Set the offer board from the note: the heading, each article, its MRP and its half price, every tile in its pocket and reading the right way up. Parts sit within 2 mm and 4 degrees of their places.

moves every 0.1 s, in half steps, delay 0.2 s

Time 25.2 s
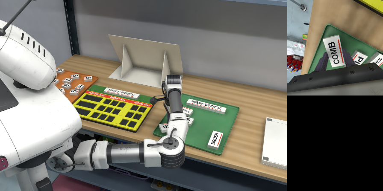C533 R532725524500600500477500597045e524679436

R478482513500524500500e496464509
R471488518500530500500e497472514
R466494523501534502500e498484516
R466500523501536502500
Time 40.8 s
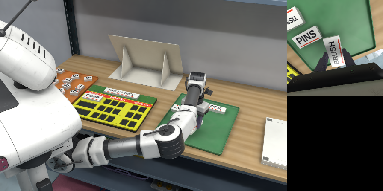C533 R553719518500600500577500436045e522666433

R401500545500528502500
R401500545501528502500
R404500543501528502500
R404498543500528502500
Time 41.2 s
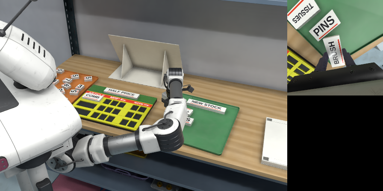C533 R532719528501600500562499421045e521663438

R403498545500528500500
R401500545500528500500
R402500543500528502500
R404500543501528502500
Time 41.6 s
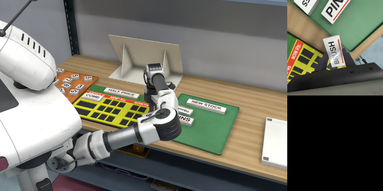C533 R510719537501600500543500410045e520659446

R403500545502528500500
R401500545500526500500
R401500545500526502500e481506574
R404500543500528502500e483522574
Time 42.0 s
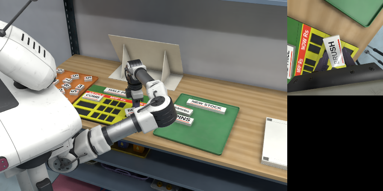C533 R489719547500600500523500403045e517655459

R404500543500528500500e474512576
R402498543500528500500e464496574
R401498545502528500500e459492572
R403500545502528500500
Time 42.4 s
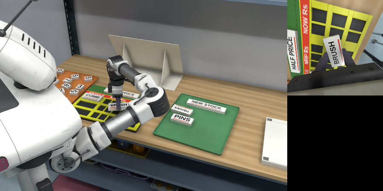C533 R468719557500600499503499400045e512657476

R404500543500528502500
R404500543500528502500
R408502540502526500500
R418506536502522500500
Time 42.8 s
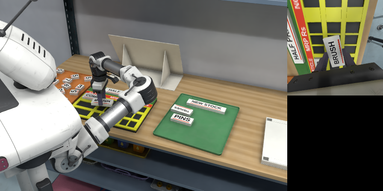C533 R446719566500600499481499402045e501655492

R436508528500518500500
R452510522500514500500
R470510514502508500500
R482508508501504502500
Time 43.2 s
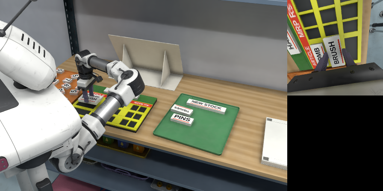C533 R430720574501600500466500406045e489654504

R493508504500502502500
R500510502
hold
R500502498
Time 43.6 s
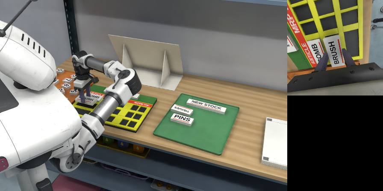C533 R427722575500600500463500407045e486655508

hold
hold
hold
R498508500
R498516500500502500500
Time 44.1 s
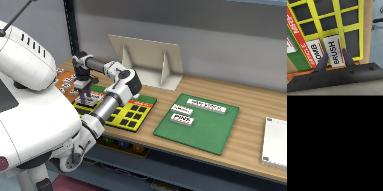C533 R427723575500600500463500407045e486656508

R498516500
R500512502
R500510502
R500510500
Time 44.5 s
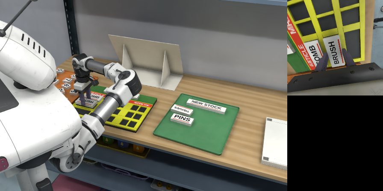C533 R426726575500600500462500407045e486657508

R500508500
R500506500
R500504500
hold
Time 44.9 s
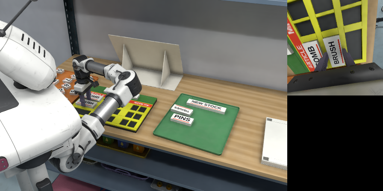C533 R426728575500600500462500407045e486658508

hold
R500500500500500500514
R500500500500500500509
hold
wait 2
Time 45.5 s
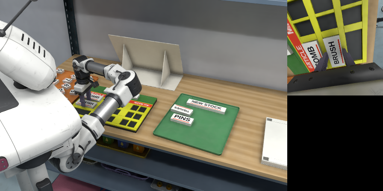C533 R426728575500600500462500407047e486658509

hold
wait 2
R500494500
R500486500
R500476500
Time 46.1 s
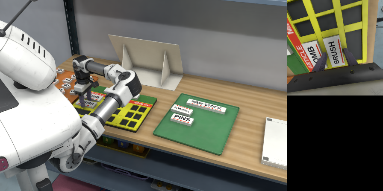C533 R426728575500600500462500407054e486658508

R502468499
R513468499
R528472496
R548478495500502500500
